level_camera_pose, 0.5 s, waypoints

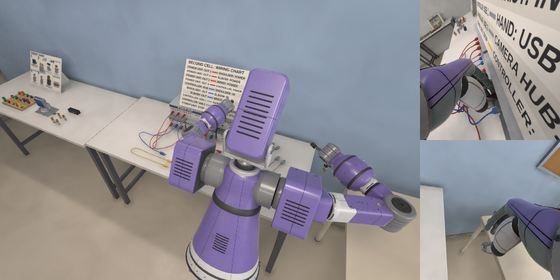R 548 921 742, -2 100 9, 90 -2 43, 25, tips 15 27 124, 24 67 125, 7 66 125, -10 41 66. L -11 988 1173, 4 99 10, 92 0 -39, 8, tips 14 -36 124, 23 -57 125, 6 -59 125, -10 -43 56. Base. Camera 1113, -2 69 72, 100 3 0
R637730435498600509590498543025t500500500i500500500m500500500r500500500 L497747543504599510592500461008t500500500i500500500m500500500r500500500 B500500500

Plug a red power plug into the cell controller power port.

R637730435498600509590498543026i500499500 L498747543505599510592500461000t504479492i498511496m500509496
